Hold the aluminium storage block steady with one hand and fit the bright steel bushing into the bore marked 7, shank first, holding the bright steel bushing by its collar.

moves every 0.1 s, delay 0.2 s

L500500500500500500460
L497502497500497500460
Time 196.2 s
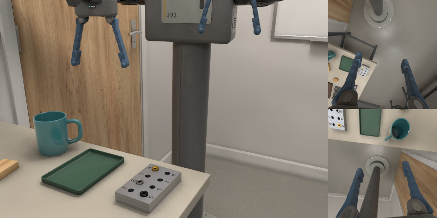C519 R459539454500600500402500520124e397483509 L543518452500600500598500480124e625469446

L493506492500493500460
L487513483500487501500
L480519475500480501500
L474524467499474502460
L469529461499469502460
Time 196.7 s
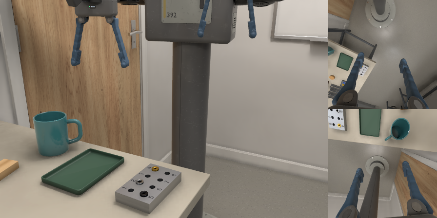C519 R459539454500600500402500520124e397483509 L541521449500600500599501489100e623470445

L465532457499465502460
L464534455499463502460
L462534454499463503460
R500500500500500500480 L463534454499463503460
R504502497499501500500 L462534453499463503476e465530490
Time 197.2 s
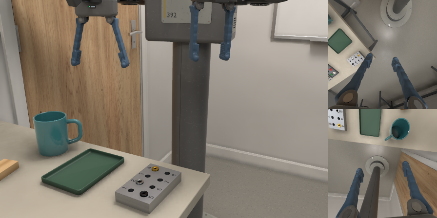C519 R459539454500600500402500520124e397483509 L527533433498600500594502534049e613478440

R509505491497502502500 L462535453500462503500
R518511483494503503500 L462535453500462503500
R526516474491504505500 L463535453500462504500
R534521466488506506500 L463534454500462504500
R540524459486507507500e537515464 L463534453500462504500
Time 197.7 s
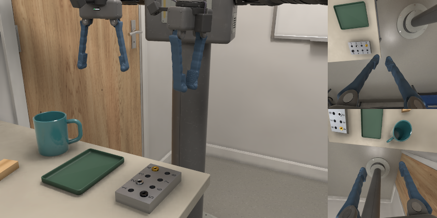C519 R463541451498600496403499522104e398483506 L512546414495600499564504576020e598489436

R545526456484508507500 L462534454500462504500
R547527454482508507500 L463535454501461503500
R548527453481508507500 L465537457501461504500
R548527453481507507500 L468540460501461504500
R548527453481507506500e557524471 L474542468501464504500
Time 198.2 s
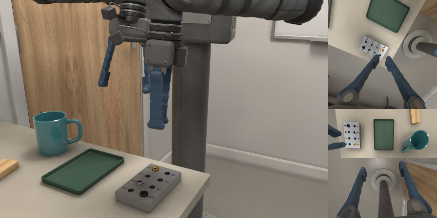C519 R479552434486597478406494533104e414488492 L497560396492600498516503599020e579499435

R548528453480507506500 L481543476500467503500
R544531453480507505500 L487537484500473503500
R539536453481507505500 L492530490500479502500
R528540458483505504500 L495519494500487502500
R517541464486504503500 L497510497499493501500
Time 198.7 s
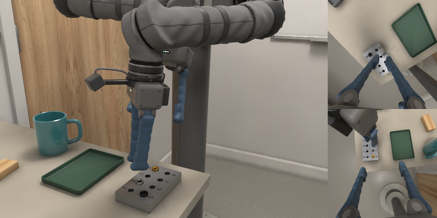C519 R497563415474587458411495545104e437497479 L488576385489599497470500595020e560507440

R508536472489503502500
R503529480491502501500
R501519487
hold
R500504497
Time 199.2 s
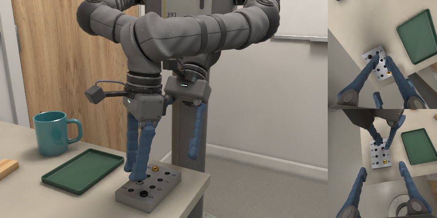C519 R503578402468578446414499550104e453509477 L487580384489599495462500592020e558510441

hold
hold
hold
R497505495 L500501499
R494509490 L500503499
R493514487 L500505499
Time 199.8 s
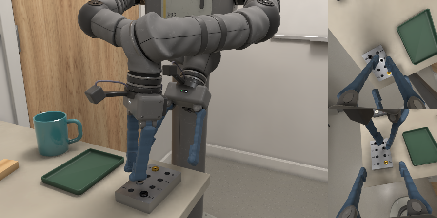C519 R503580401468577445414500550104e453511478 L487580384489599495462500593020e558510441

R494516488 L500506499
R495516490 L500505499
R496515493 L499504499
R497511496
hold
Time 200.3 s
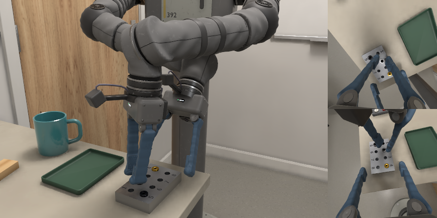C519 R501584397468577445414500550104e455513478 L487582384489599495462500593020e557511442

hold
hold
R499500500500500501465
hold
hold
hold
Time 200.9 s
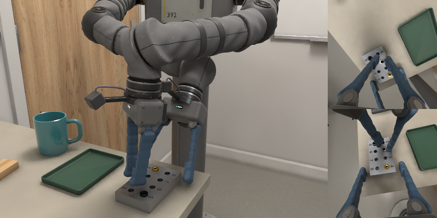C519 R500587396468577445414500550104e456515478 L487582383489599495462500593020e557511442

hold
hold
hold
hold
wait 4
L501502500
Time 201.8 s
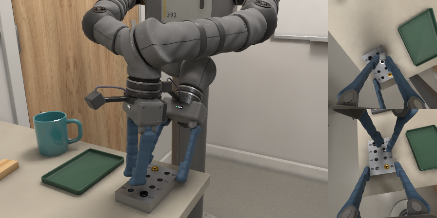C519 R500587396467577445414500550077e456515478 L487582383489599495462500593020e557511442

L501505500
L501508500500499500500
L500509500
hold
hold
hold
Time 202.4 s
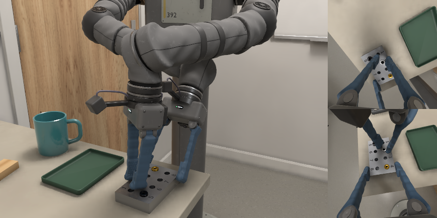C519 R500587396467577445414500550077e456515478 L487584383489599495461500592020e557512442

L500504500500500500497
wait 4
L500504500
hold
hold
L500504500500500500497
hold
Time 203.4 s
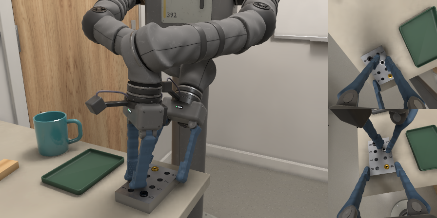C519 R500587396468577445414500550077e456515478 L487584383489599495461500592017e556512442

hold
hold
L500503499500500500496
hold
hold
hold
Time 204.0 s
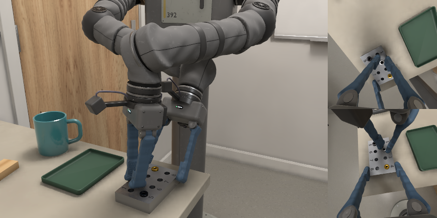C519 R500587396468577444413500550077e456515478 L487584384489599495461500592014e556512442

L501503499500500500504
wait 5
L500501500
L500498500
L500496500e503502500
L500493500
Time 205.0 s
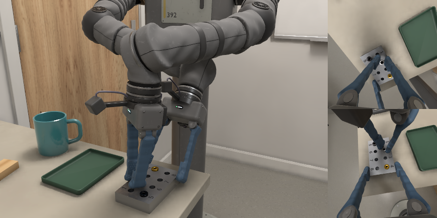C519 R500587396468577444413500550077e456515478 L487585384489599496461500592013e556511442

L500492500
L500493500
hold
hold
hold
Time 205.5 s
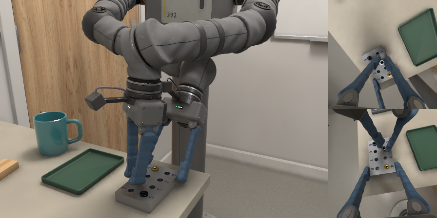C519 R500587396468577444413500550077e456515478 L487582384489599496461500592013e557511442

hold
L500494500
L501490500
L507488502
L515491504
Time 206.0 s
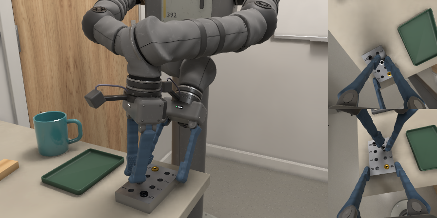C519 R500587396468577444413500550077e456515478 L487581384489599496461500592013e557511442

L523495506
L526498508
L523501507
L517502505
L510504503
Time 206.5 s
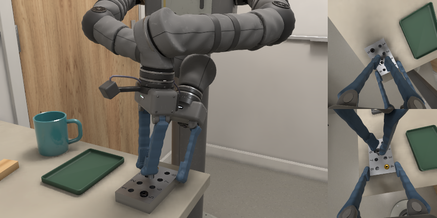C519 R500587396468577444413500550077e456515478 L494578385489599495461500592013e566511439

L504504501
L501504501
L500502500
hold
hold
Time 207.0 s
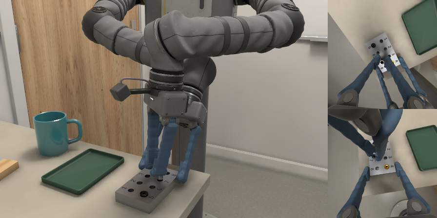C519 R500587396467577444413500550077e456515478 L497580386489599496461500592013e572512439

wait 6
L500501500
L500502500
hold
L500503501
hold
L500503500
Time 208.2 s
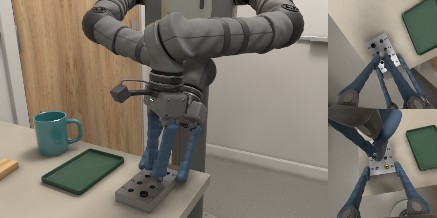C519 R500587396467577444414500550077e456515478 L497580386489599496461500592013e572513439

hold
L500502500
L500501500
hold
hold
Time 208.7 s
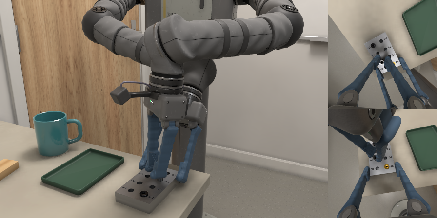C519 R500587396467577444413500550077e456515478 L497581387489599496461500592013e572513439

L500501500
L500503500
L500504500
L500506500
L500506500
L500507500
L500507500
